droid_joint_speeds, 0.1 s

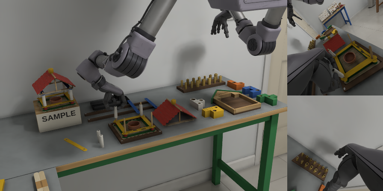R joints 14 -3 117 -3 -94 -1, 511 -259 317, 0 0 -100, 100 0 0, 96, tips 15 -12 123, 26 105 124, 5 106 125, -16 106 122, -40 102 103. L joints -2 34 84 71 -87 -96, 344 398 83, 0 0 -100, 0 100 0, 3, tips 16 -32 108, 22 -55 110, 5 -44 70, -11 -41 62, -27 -38 56. Torso joints 638. Base. Camera -826 727 628, 86 -34 -37, -39 -92 -5

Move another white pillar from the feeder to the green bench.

[0.00, 0.01, 0.00, 0.01, 0.00, 0.00, 0.00, 0.000, 0.000, 0.000, 0.000, 0.000, 0.000, 0.000, 0.000, 0.000, 0.000, 0.000, 0.000, 0.000, 0.000, 0.000, -0.20, 0.35, 0.57, 0.34, 0.01, 0.43, 1.00, 0.000, 0.000, 0.000, 0.000, 0.000, 0.000, 0.000, 0.000, 0.000, 0.000, 0.000, 0.000, 0.000, 0.000, 0.000, -0.001, 0.000, 0.000, 0.00]
